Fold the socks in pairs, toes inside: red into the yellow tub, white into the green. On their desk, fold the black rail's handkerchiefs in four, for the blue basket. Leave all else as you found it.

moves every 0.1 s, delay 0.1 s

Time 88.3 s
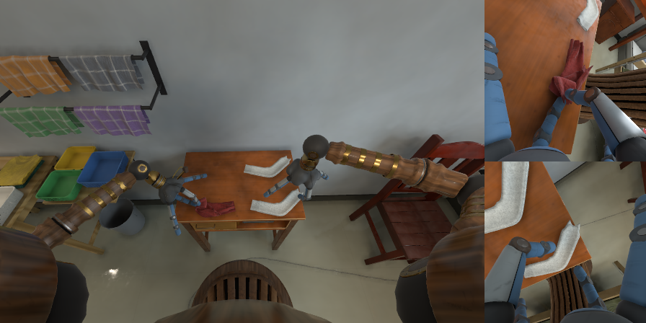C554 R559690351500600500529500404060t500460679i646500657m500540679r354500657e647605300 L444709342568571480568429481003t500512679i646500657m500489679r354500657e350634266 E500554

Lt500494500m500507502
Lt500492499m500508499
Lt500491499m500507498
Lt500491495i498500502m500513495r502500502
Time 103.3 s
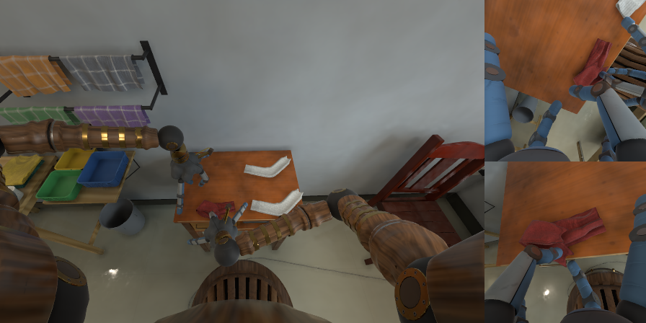C554 R471717322478577559549561438021t500479680i646500657m500519679r354500658e583650314 L447683355508600498596492472028t500524679i646500657m500476679r356500660e351576319 E500554

Rm500495500
Rt500503499m500498499
Rt500507497i497500503m500493496r503500503
Rt500508497i493500506m500492495r505500505
Ri493500506r507500506
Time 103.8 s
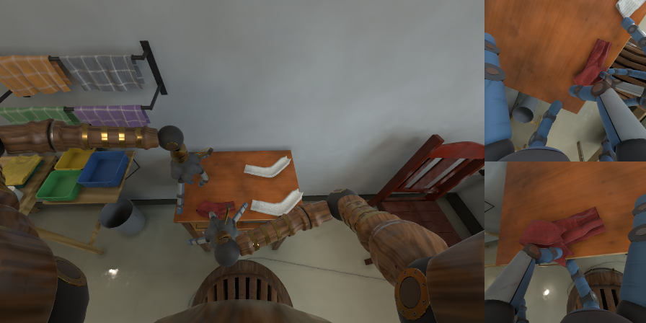C554 R471717322478578559549561438016t500479679i645500658m499514678r355500659e583650314 L447683355508600498596491472028t500524679i646500657m500476679r356500660e351576319 E500554

Ri492500506r508500506
Ri493500505
Ri493500505r507500505
R500502501i493500505r507500505
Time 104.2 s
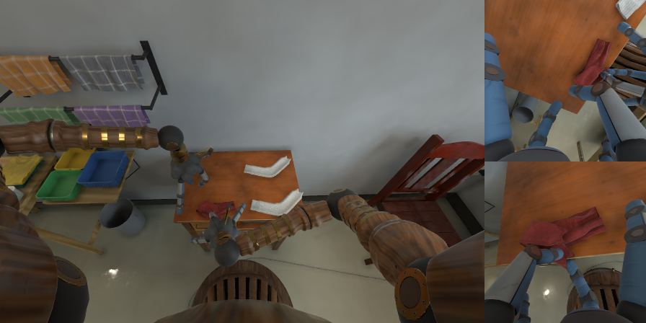C554 R471717322478578559549561438012t500481678i636500666m499512677r364500665e583650315 L447683355508600498596492472028t500524679i646500657m500476679r356500660e351576319 E500554

hold
hold
R500502501i498500501
R500501501
hold
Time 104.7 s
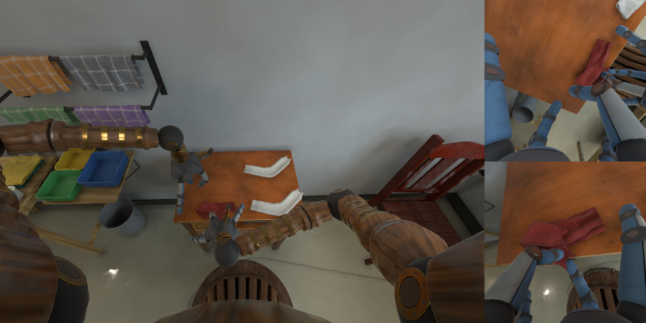C554 R471717322478578559549561438008t500483678i630500670m499510676r370500670e583650315 L447683355508600498596491472028t500524679i646500657m500476679r356500660e351576319 E500554

R499501500
Rr501500500
hold
R500501501i498500501r503500501
Rt500499500m500501501
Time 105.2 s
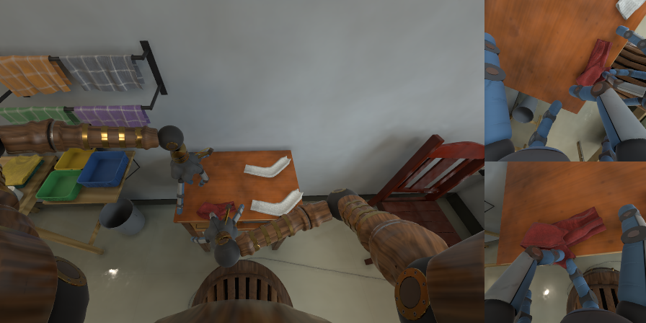C554 R471716322478578559549561438005t500484677i629500670m500508675r371500670e583650314 L447683355508600498596491472028t500524679i646500657m500476679r356500660e351576319 E500554

R499501501t500499500i499500501r501500501
Rr499500500
Ri501500500
Rt500501500
hold
Ri501500499m500499500r499500500
R499501501t500503499i499500500m500496498r503500501
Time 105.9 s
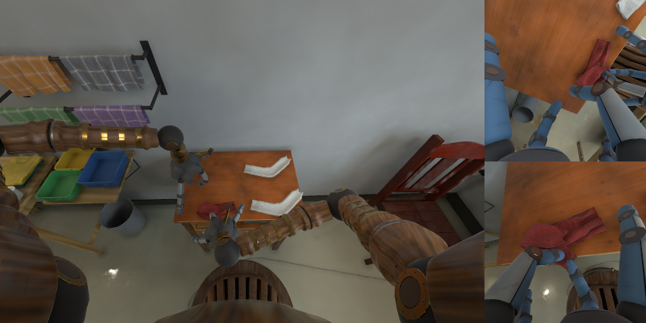C554 R471716322478578559549561438006t500484677i628500671m500509676r372500671e583650315 L447683355508600498596492472028t500524679i646500657m500476679r356500660e351576319 E500554

R498500501i496500502r506500503
R498499502i495500503m501498499r504500502
R498499503m501498499
R498499503i499500500r499500500
R499498502i502500499r498500499
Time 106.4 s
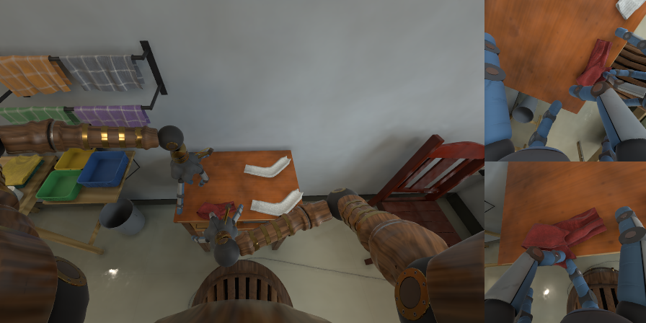C554 R471716322478578559549561438002t500487676i624500673m499509676r376500673e583650315 L447683355508600498596492472028t500524679i646500657m500476679r356500660e351576319 E500554

R499498502i504500497r496500498
R499499503i505500497r495500497
R499499503i505500497r495500497
R499498502i505500497r495500497
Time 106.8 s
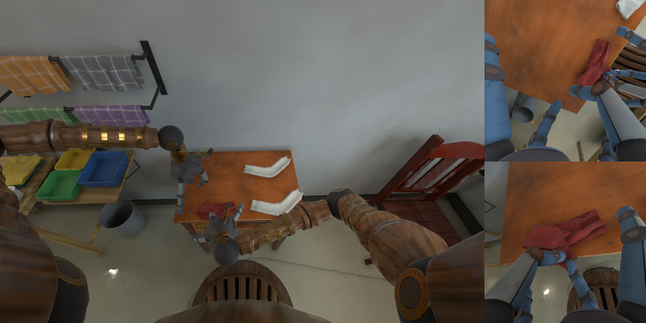C554 R471715322478578559549561438003t500487676i627500671m498510677r372500671e582650315 L447683355508600498596492472028t500524679i646500657m500476679r356500660e351576319 E500554

R499499502i505500497r496500497
Rr497500498
Rr498500498
hold
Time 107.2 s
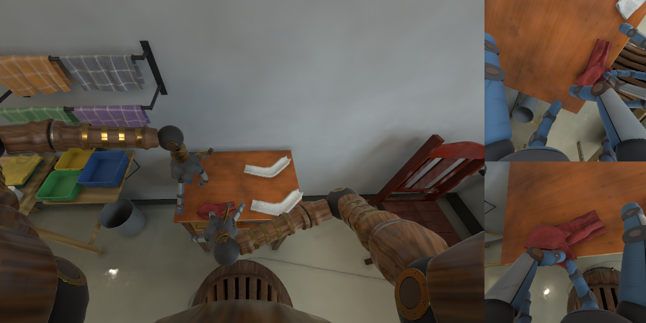C554 R471714322478578559549561438004t500487676i633500668m498510677r367500668e582650315 L447683355508600498596492472028t500524679i646500657m500476679r356500660e351576319 E500554

Ri501500499r499500499
R499499502
R498497502
R498496502
R498495501i499500501m500497499r501500501
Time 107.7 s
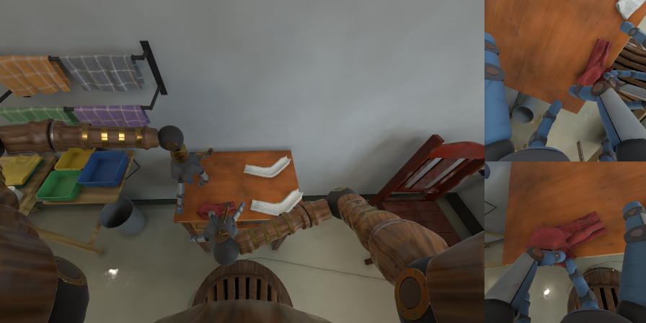C554 R470713322478578559549561438001t500487676i634500667m500507676r366500667e582650315 L447683355508600498596492472028t500524679i646500657m500476679r356500660e351576319 E500554

R498494501t500501499i495500504m500496498r505500504
R497494501i492500505r508500505
R497495500i492500505r508500505
R498496500t500502500i492500504r508500505
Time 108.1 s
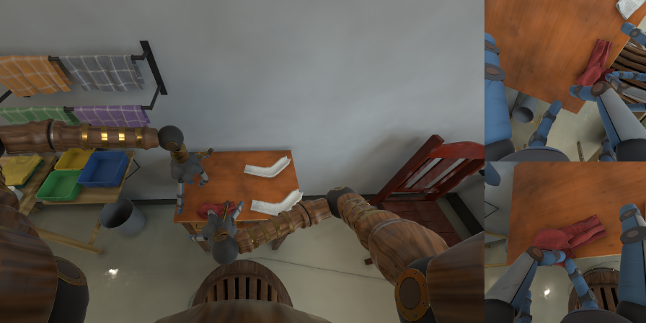C554 R470710322478578559549561438000t500487676i628500671m500507675r372500671e582649316 L447683355508600498596492472028t500524679i646500657m500476679r356500660e351576319 E500555

R499498501i492500504r508500505
R499500501i493500504
Ri493500503r504500502
Rt500502499
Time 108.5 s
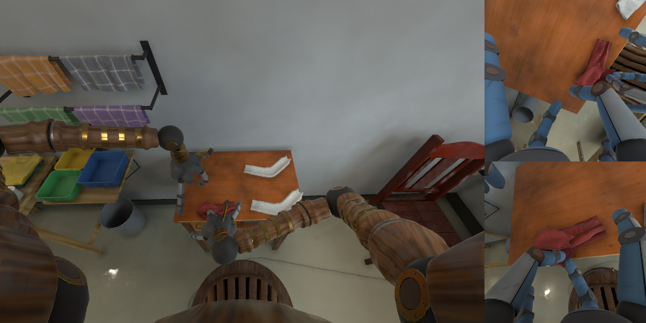C554 R470709322478578559549561438000t500487677i620500675m500507676r380500676e581649316 L447683355508600498596492472028t500524679i646500657m500476679r356500660e351576319 E500554

R499501501i497500501m500496498
R498499502500498499500r501500500
R497495504500496499500
R497493505500496500500r502500500
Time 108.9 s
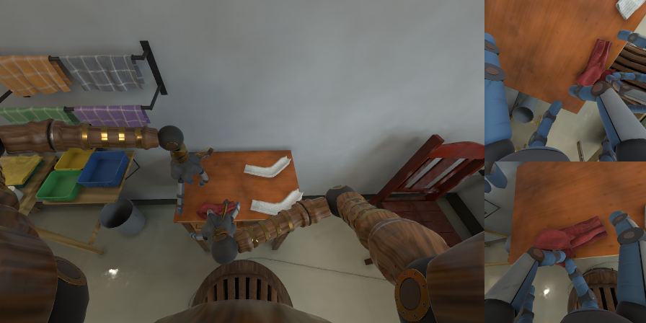C554 R469708323477578559551561439000t500487677i616500677m500507676r382500676e581649317 L447683355508600498596492472028t500524679i646500657m500476679r356500660e351576319 E500555

R498494506500495500500r502500501e509492506
R498496507500494500500
R499498508500494500500
R499500510500493500500
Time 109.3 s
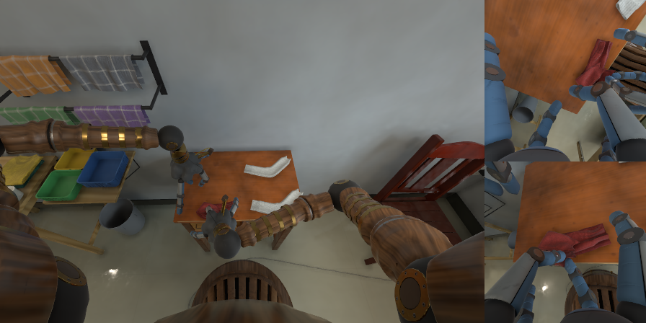C554 R468705325473578557556561443000t500487677i616500677m500507676r384500677e584645320 L447683355508600498596492472028t500524679i646500657m500476679r356500660e351576319 E500555

R500501512500492500500
R500502513499492500500
R501502513499492500500
R501503512500493500500
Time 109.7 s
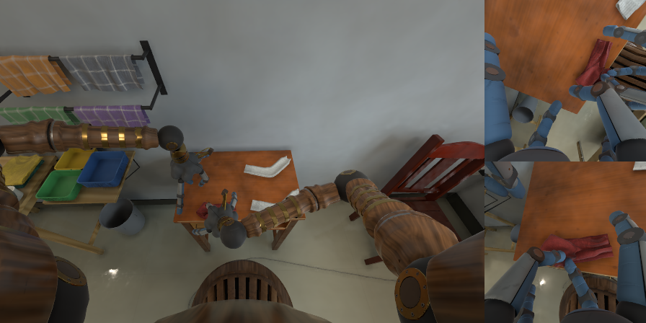C554 R468705330466578553562561450000t500487677i616500677m500507676r384500677e588638325 L447683355508600498596492472028t500524679i646500657m500476679r356500660e351576319 E500555

R501503510500494500500
R501505509500495500500
R501506508500495500500
R500507507499496500500
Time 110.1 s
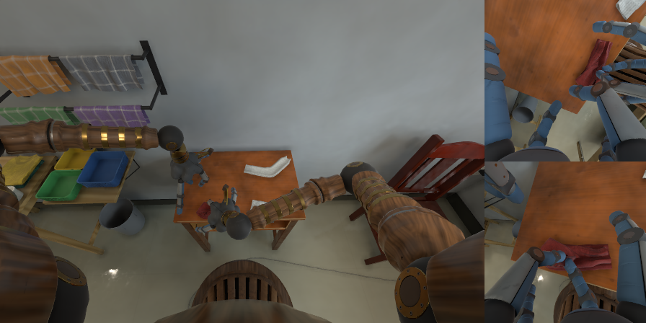C554 R469706334462578550566561456000t500487677i616500677m500507676r384500677e592632329 L447683355508600498596491472028t500524679i646500657m500476679r356500660e351576319 E500554

R501507507499496500500
R501506505
hold
R499501501
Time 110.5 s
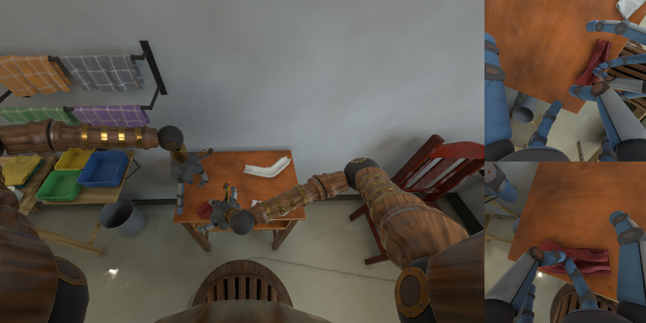C554 R470709335460578548568560459000t500487677i616500677m500507676r384500677e593629331 L447683355508600498596492472028t500524679i646500657m500476679r356500660e351576319 E500554

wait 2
Rt500501500i504500498m500499499r496500498
Rt500497501i517500491m500506501r484500491
Rt500493502i521500487m500512503r483500490
Rt500492502i522500486m500513503r476500484
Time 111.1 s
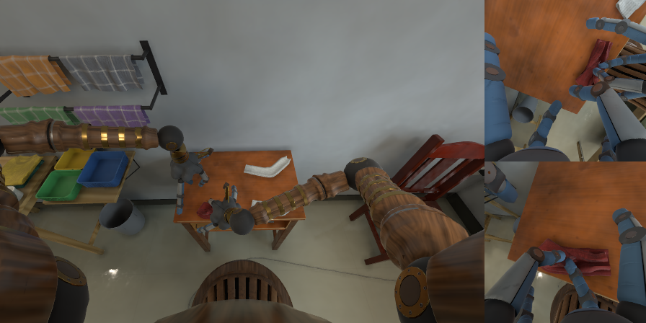C554 R470708335460578548568561459004t500486677i625500672m500509676r375500673e594629331 L447683355508600498596492472028t500524679i646500657m500476679r356500660e351576319 E500554

Rt500495501i517500488r483500487
Rr488500490
hold
Rm501502501
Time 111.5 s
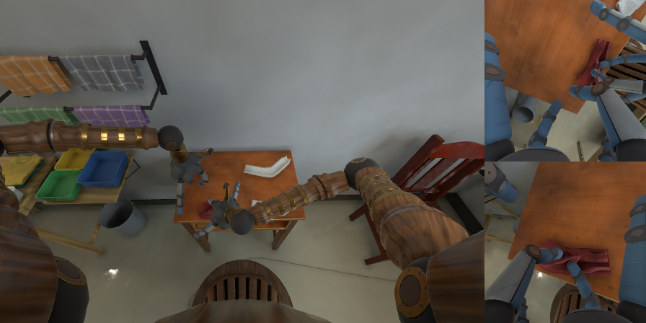C554 R470708335460578548568561459021t500479679i645500658m500519678r356500659e594629331 L447683355508600498596491472028t500524679i646500657m500476679r356500660e351576319 E500554

R499501501
R499500501
R500498501m500502501
R502497500e508499497
R505496500m500501500
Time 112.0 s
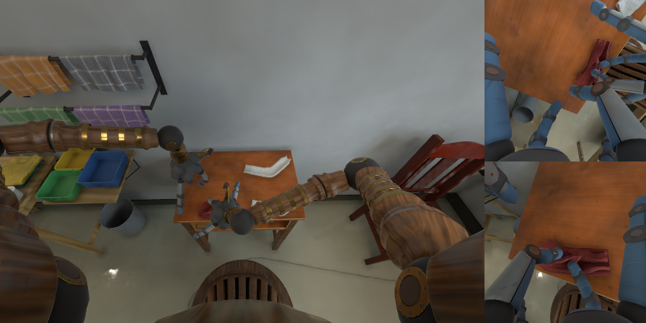C554 R470708335460578548568561459022t500479679i645500659m500520679r354500657e594629331 L447683355508600498596491472028t500524679i646500657m500476679r356500660e351576319 E500554

R507496500
R505497500
Rm500499500
hold
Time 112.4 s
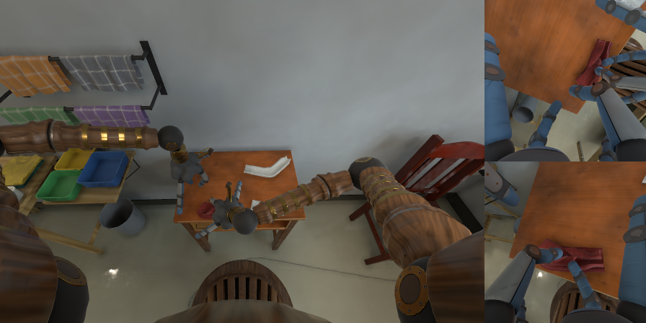C554 R472706335460578548568561459023t500479679i645500659m500521679r354500657e597628330 L447683355508600498596492472028t500524679i646500657m500476679r356500660e351576319 E500554

hold
R502498501498502500500t500496500m500504500 L492501500
R504494501496504499500t500490500m500510500 L485501499
R505493501494504499500t500485500m500515500 L482500498
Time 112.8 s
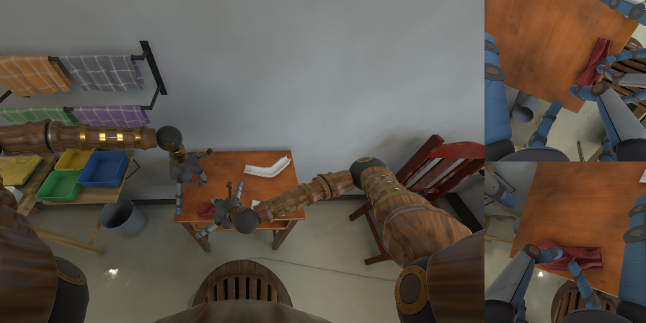C554 R473705335461579547567560456025t500477679i645500659m500522679r354500657e597628330 L445683355508600498596492472028t500524679i646500657m500476679r356500660e350575318 E500554

R504493501493504499500t500484500m500517500 L481500498
R505493501493505499500 L480500499
R505493502493506498500 L479500499e491498487
R506493502493506498500 L478500498e491498486
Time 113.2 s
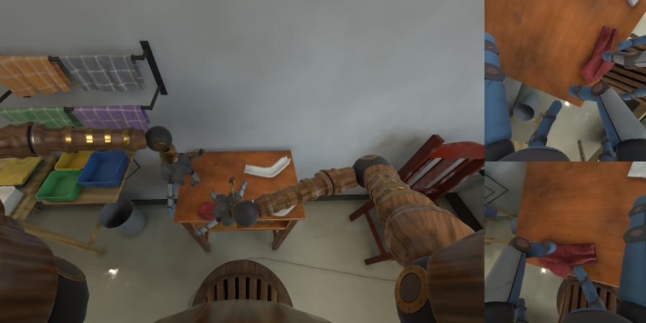C554 R476701335465584542564554446060t500460679i645500659m500539679r354500657e599626331 L437683354508600498596491472028t500524679i646500657m500476679r356500660e346573312 E500555

R505493501492506499500 L478501498
R505495501492506499500 L478501498
R505496503492506498500e506501498 L478501498
R505497503492506498500 L478500498
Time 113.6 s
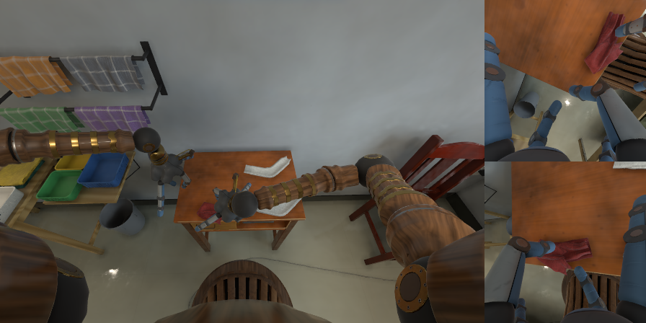C554 R479699335470589535560546434062t500459679i645500659m500541679r354500657e600625331 L428683353508600498596491472028t500524679i646500657m500476679r356500660e341572305 E500554

R504499502492507498500 L477500498
R503500502492507497500 L477501498
R503501502492508496500 L478502498
R503502503492509496500 L478502498
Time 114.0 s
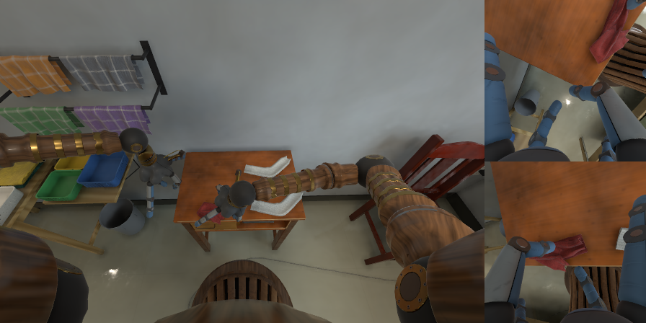C554 R482697335476594526554535423062t500459679i645500659m500541679r354500657e600625331 L418682351508600498596491472028t500524679i646500657m500476679r356500660e336569298 E500555

R503502504493509496500 L479502498
R503503505493508495500 L479502498
R502504506493508495500 L480502498
R502504506493508495500 L480502497
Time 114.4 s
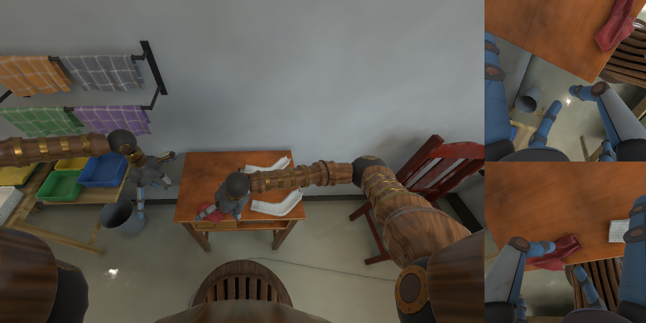C554 R484698336485597518545523413062t500459679i645500659m500541679r354500657e597627331 L409682350508600498596491472028t500524679i646500657m500476679r356500660e333566291 E500555

R502505506493508495500 L481501497
R501505506494508496500 L482501498
R501506506494507496500 L484502498
R501507506494507496500 L485502498
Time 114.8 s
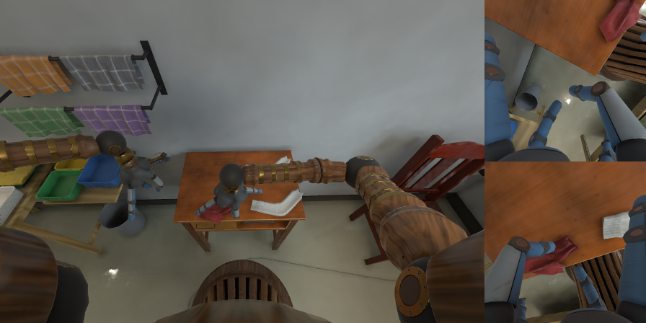C554 R485700338493599510534511407062t500459679i645500659m500541679r354500657e593628332 L402682349508600498596491472028t500524679i646500657m500476679r356500660e331564285 E500554

R501507506495507496500 L485501498
R500507505495506497500 L486501499
R500506505495505497500 L488502499
R500505504 L493502499
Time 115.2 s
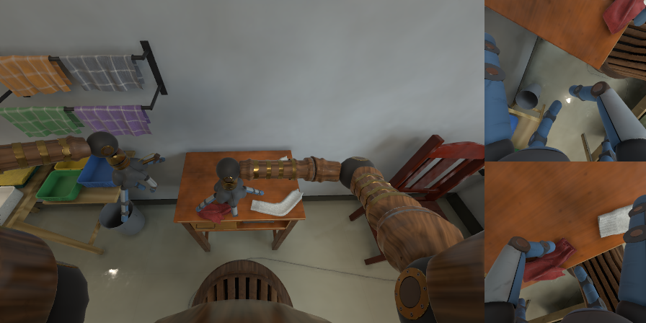C554 R486702340499600502526502403062t500459679i645500659m500541679r354500657e590629332 L396682348508600498596491472028t500524679i646500657m500476679r356500660e330563281 E500554

hold
hold
hold
R495501493503499501500t500505500m500494500
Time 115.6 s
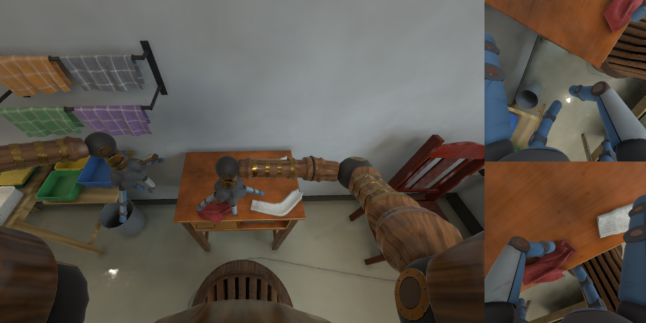C554 R486703340500600500524500403062t500459679i645500659m500541679r354500657e589630332 L395682347508600498596491472028t500524679i646500657m500476679r356500660e329562280 E500555

R491501484505498502500t500511500m500489500
R490501479506497503500t500502500i501500499m500496499r501500501
R490501479507497504500t500507498i498500501m500489496r503500503
R490502479508496504500t500503500i501500499m500496500r500500501
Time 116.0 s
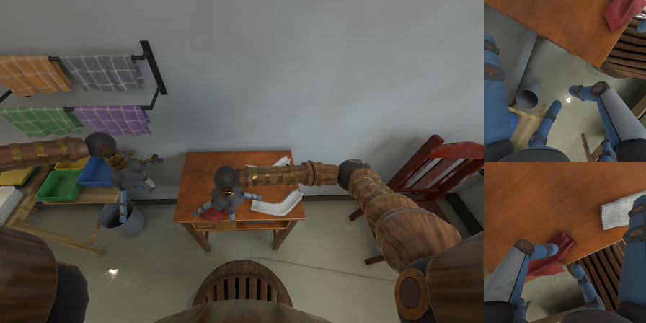C554 R483703334496600508527509404048t500466679i644500659m500533678r354500657e588631331 L395682347508600498596491472028t500524679i646500657m500476679r356500660e330562280 E500554

R489502480508496503500t500504499i502500498m500495499r500500501
R489501480508496504500t500507497i501500499m500491496r506500505
R490501480508496504500t500499500i504500496m500501500r500500499e500507494
R491502481508496504500t500503499i503500498m500496499r500500499
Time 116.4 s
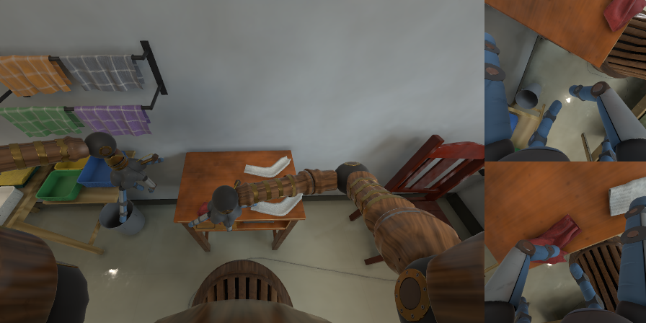C554 R479703325490597520532522408033t500473676i641500662m500525675r359500662e587634330 L395682347508600498596491472028t500524679i646500657m500476679r356500660e330562280 E500555

R491503483509495504500t500497503i506500495m500505504r493500494
R493502487509495504500t500500501i504500496m500500501r494500494
R494502489509495505500t500505498i499500501m500492497r498500498
R496503493509496505500t500499501i501500499m500502501r495500496
